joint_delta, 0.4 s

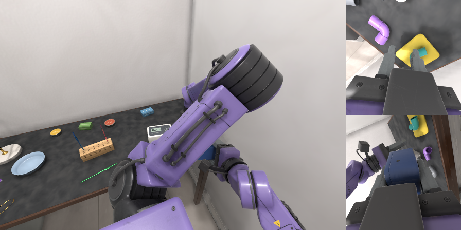R joints 64 -9 103 97 28 55 -72, 336 335 165, 15 89 -42, -23 -39 -89, 54. L joints 137 -4 -56 115 67 -65 64, 343 509 79, 0 -5 -100, 79 61 -4, 33. Torso joints 659. Camera 83 80 587, 29 72 -63, 93 -38 0

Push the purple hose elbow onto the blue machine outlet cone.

R499501500501499499501490 L474458458567546476826500
